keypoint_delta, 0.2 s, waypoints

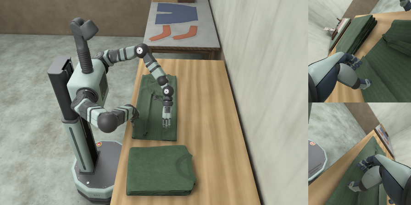R -139 1123 1054, 0 100 0, 7 0 100, 48, tips 13 9 104, 18 70 105, 3 70 105, -11 70 102. L 56 1123 1040, 0 100 0, 6 0 100, 48, tips 12 -9 104, 18 -70 105, 3 -70 105, -11 -70 102. Base. Camera 1188, -1 67 74, 100 1 0

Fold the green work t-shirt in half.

R499500500500499496501499505t500500500i500500500r500500500 L499499500501501496501501505i500500500m500500500r500500500 B520461501
